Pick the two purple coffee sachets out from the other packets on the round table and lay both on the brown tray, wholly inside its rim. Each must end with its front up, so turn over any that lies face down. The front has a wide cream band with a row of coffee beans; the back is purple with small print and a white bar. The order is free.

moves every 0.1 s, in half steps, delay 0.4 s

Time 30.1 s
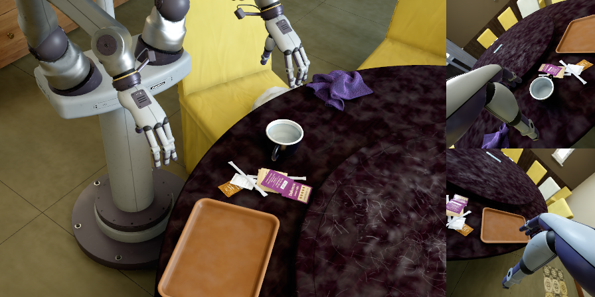C544 R466723486500600500564499423105t516488636i528615637m506616638r482616634 L546727565500600500436500577106t517512636i528385637m505384638r482384634

hold
Lm500501500
Lm500519500r501510502
Lm500542495r504541499
Lm500563476r506569479
Li500501500m500557461r505566459
Lm500534468
Lr501514480
Lm500503495r500505490
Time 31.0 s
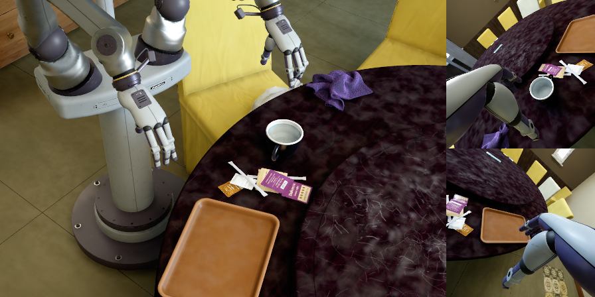C544 R466723486500600500564500423105t516488636i528615637m505616638r482616634 L546727565500600500436500577095t517512636i528385637m505417636r485413635

Li500501500r500503492
L503510480499492504500t500494501i499509501
L507526449496480511500t500489501i499514501
L508536429497472516500t500487501i499514501
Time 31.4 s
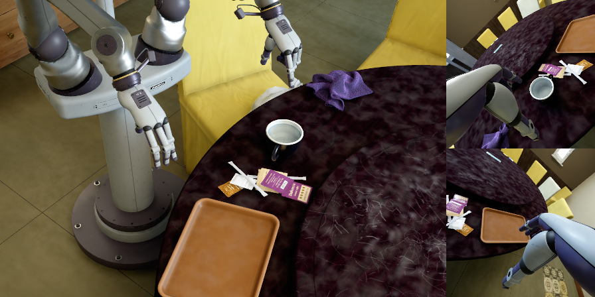C544 R466723486500600500564499423105t516488636i528615637m506616638r482616634 L546727565500600500436500577071t517512636i528386637m505463600r489466596

L509536425497470516500t500488500i499511500
L510536423497470516500t500494500i500504500
L509536425495470515500t500496500i500503500
L509536425495470515500t500498500
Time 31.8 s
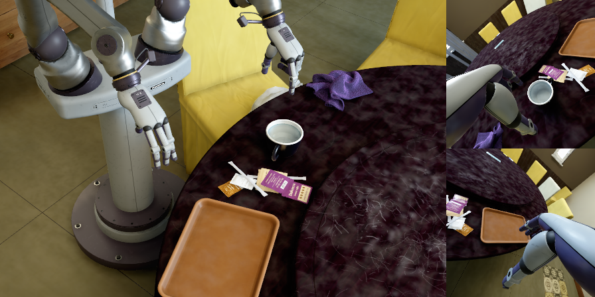C544 R466723486500600500564499423105t516488636i528615637m506616638r482616634 L547731558494600498429497570057t517504637i527398638m505463599r489469589

L509536425495470515500t500494500i500506500m500501497r500501497
L510534427495470515500t499500500i500499500m500500499r500501500
L509534429495470515500t500496500i500504500m500500499r500500499
L507532437495470513500t500501500i500498500m500500502r500500501
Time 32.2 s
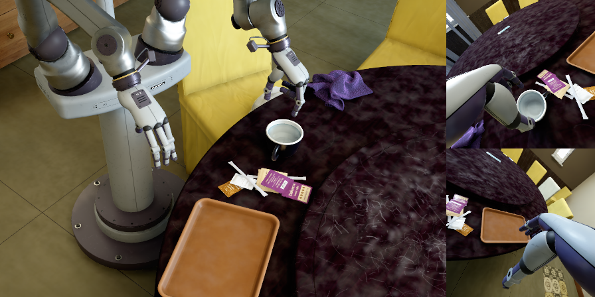C544 R466723486500600499564499423105t516488636i528615637m505616638r482616634 L548739541483598492415489552044t517495637i526405639m506463599r489469588

L506528451495470513500
L507530456496476511500t500501500m500500501
L505538453497486508500
L504552453499492504500
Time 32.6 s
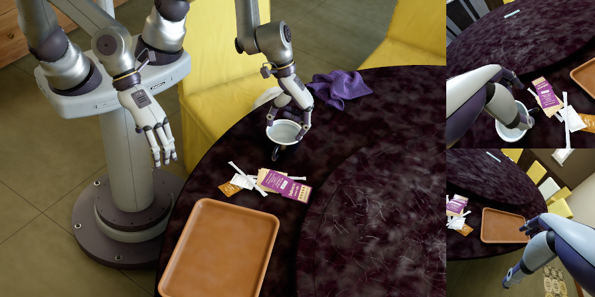C544 R466723486500600499564499423105t516488636i528615637m506616638r482616634 L549747524473595484407479532039t516491637i526408639m505464597r489470587

L504562459
L503570467500500500500
L503572473
L502554482
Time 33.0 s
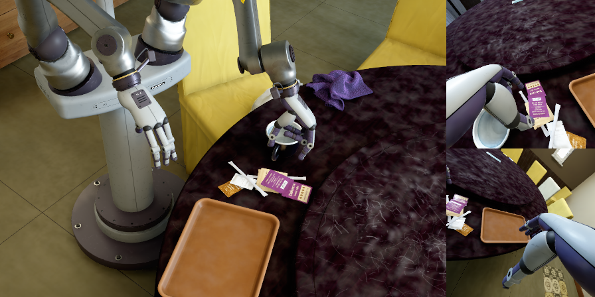C544 R466723486500600499564499423105t516488636i528615637m505616638r482616634 L551754514469592478406472518041t517492637i526406639m505464599r489470588

L503524492
hold
hold
hold
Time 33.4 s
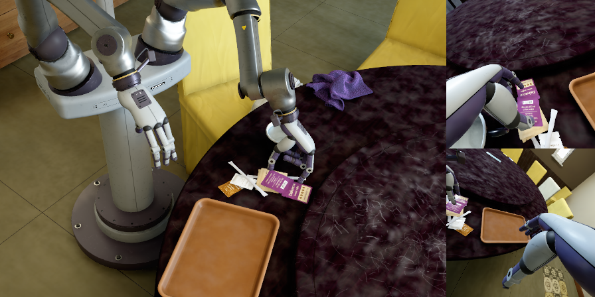C544 R466723486500600499564499423105t516488636i528615637m505616638r482616634 L551768507468592478406472517041t517492637i526406639m506464599r489470588

L498502499
L494504498
L494508500
L496508501
L500508500
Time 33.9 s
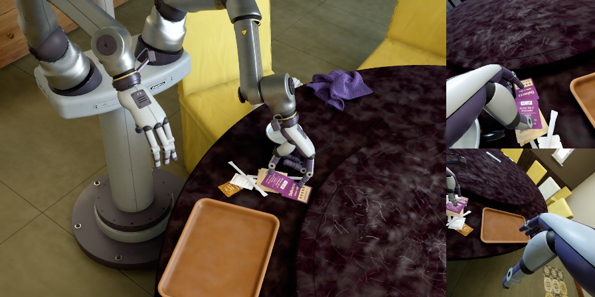C544 R466723486500600500564499423105t516488636i528615637m506616638r482616634 L551771506469592477405472517041t517492637i526406639m506464599r489470588

L500506500
L500506500
L500506500
L500506500
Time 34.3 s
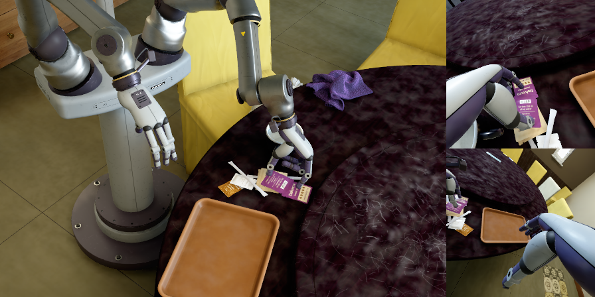C544 R466723486500600500564499423105t516488636i528615637m505616638r482616634 L550772506469592477405472517041t517492637i526406639m506464599r489470588

L500506500
L500506500
L500506500
L500500500
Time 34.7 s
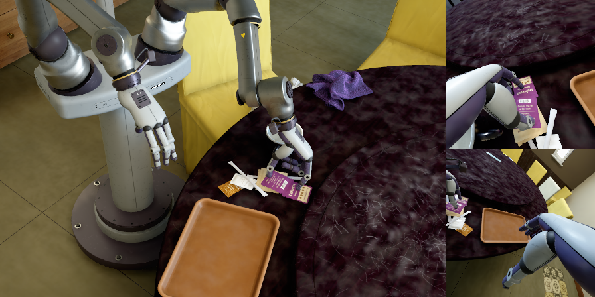C544 R466723486500600500564499423105t516488636i528615637m505616638r482616634 L550774506469592477405472517041t517492637i526406639m506464599r489470588

hold
hold
hold
hold
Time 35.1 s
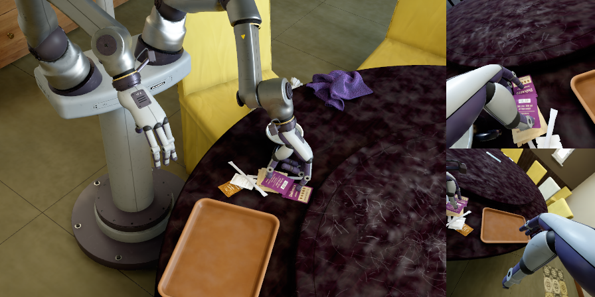C544 R466723486500600500564499423105t516488636i528615637m505616638r482616634 L550774506469592477405473517041t517492637i526407639m506464599r489470588

hold
Li500499499
L500502500
L496504492
L489504475
L484504461i500500501
L481504456
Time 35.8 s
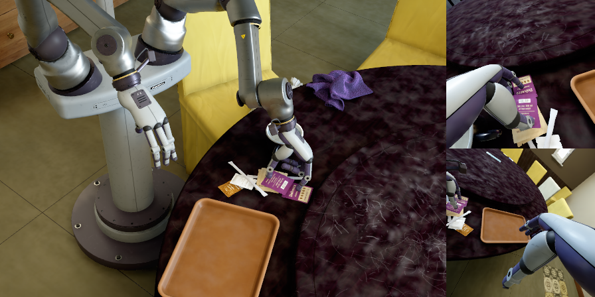C544 R466723486500600500564499423105t516488636i528615637m505616638r482616634 L550774506469592477405472517041t517492637i526406638m505464599r489470588

L479504457
L474504459500500500500i500499500
L469504466
L459504477i500498500
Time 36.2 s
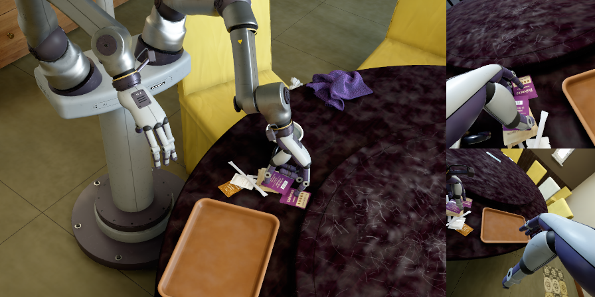C544 R466723486500600500564499423105t516488636i528615637m506616638r482616634 L548774500469592477405473517041t517492637i526406638m505464599r489470588

L461504491
L477504499
hold
Li500501500
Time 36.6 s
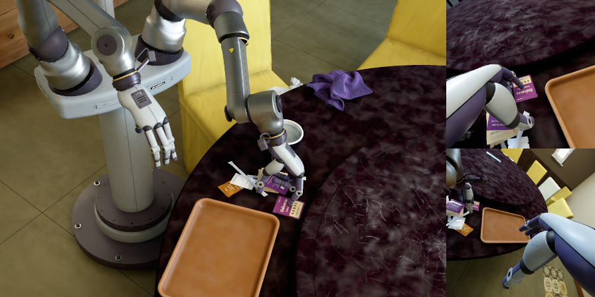C544 R466723486500600500564499423105t516488636i528615637m505616638r482616634 L542774492469592477405473517041t517492637i526406638m505464599r489470588

hold
hold
L501498503
L510498501501500498500
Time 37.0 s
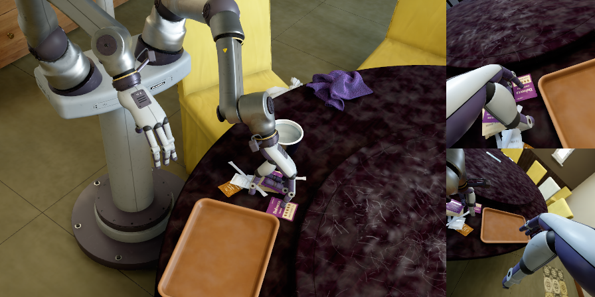C544 R466723486500600500564499423105t516488636i528615637m506616638r482616634 L538774491470592477405473517042t517492637i527405638m506464599r489470588

L523502493497500484500
L534508488492500474500
L534512486490502469500
L530510487490502473500
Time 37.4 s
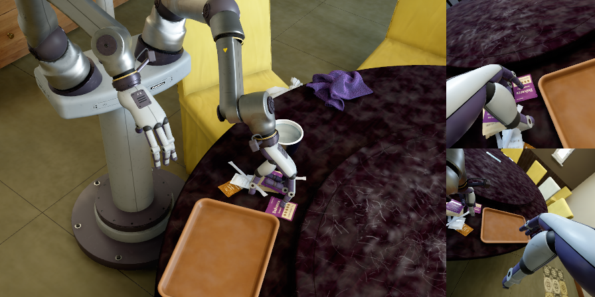C544 R466723486500600500564499423105t516488636i528615637m506616638r482616634 L538774491469592477405473517041t517492637i526406638m506464599r489470588

L513506492
hold
L501500498
hold
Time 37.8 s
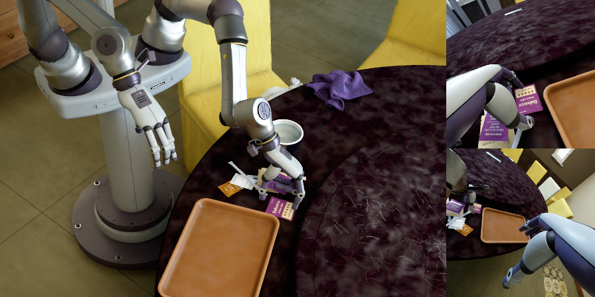C544 R466723486500600500564499423105t516488636i528615637m506616638r482616634 L546776489487595472402493519041t517492637i526406638m506464599r489470588

L500500500
L500500500500502500500
L501502498499506497500
L503502499499508497500
L503504499500506500500
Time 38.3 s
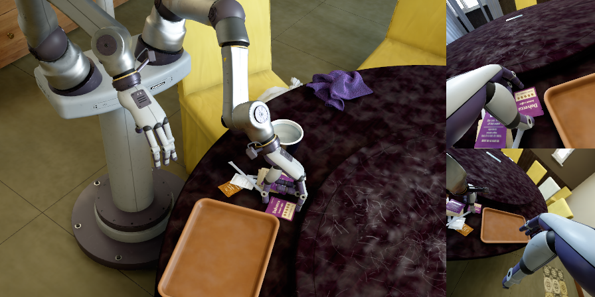C544 R466723486500600500564499423105t516488636i528615637m506616638r482616634 L548776488490595471402496519041t517492637i526406638m505464599r489470588

L501506498
L500506500
L500504500
L500504500
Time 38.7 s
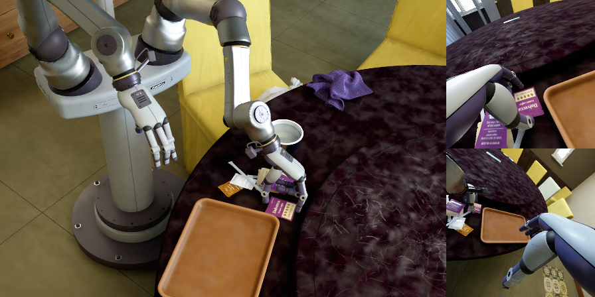C544 R466723486500600500564499423105t516488636i528615637m505616638r482616634 L548777488490595471403497523041t517492637i526406638m505464599r489470588

L500506500
L500500500
hold
hold
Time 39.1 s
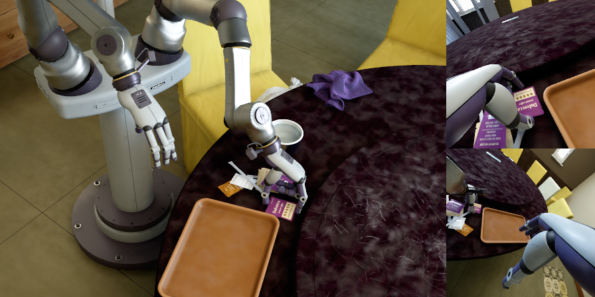C544 R466723486500600500564499423105t516488636i528615637m506616638r482616634 L548778488490595471403497524041t517492637i526406638m506464599r489470588

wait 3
L500502500
L500504500501500503500t500498500i500502500
Lt500493500i499508500
Lt500489500i499511500
L499506502t500490500i499511500
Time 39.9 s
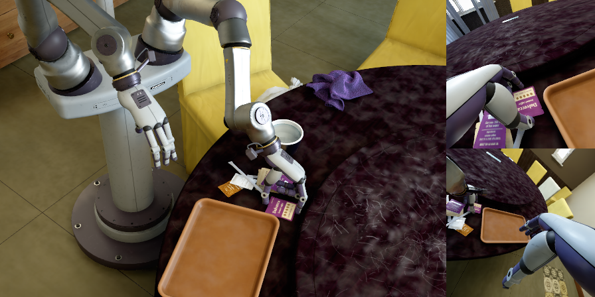C544 R466723486500600500564499423105t516488636i528615637m505616638r482616634 L548778488490595471403497524041t517493637i526406638m506464599r489470588

Lt500490500i499510500
Lt500498499i500504499m500500499r500500499
Lt500495499i500506499m500502496r500501496
Lt500492498i499510498m500502495r500502495
